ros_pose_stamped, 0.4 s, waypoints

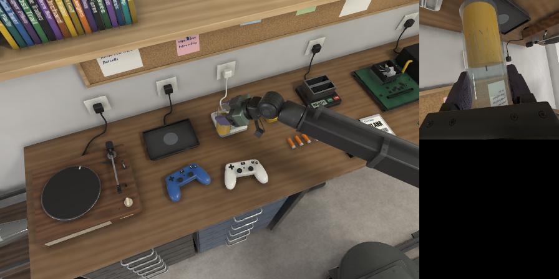R 736 616 225, 52 58 -63, -74 67 0, 55. Base. Camera 206 879 1018, 48 -19 -85, -35 -94 2
pose: {position: {x: 0.7362, y: 0.6161, z: 0.2247}, orientation: {x: -0.364, y: 0.825, z: 0.174, w: 0.395}}
gripper: {position: 0.0553}
base: {forward: 0.0000, left: 0.0000, turn_left: 0.000}

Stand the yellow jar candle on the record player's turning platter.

pose: {position: {x: 0.7363, y: 0.6158, z: 0.2404}, orientation: {x: -0.360, y: 0.831, z: 0.169, w: 0.388}}
gripper: {position: 0.0441}
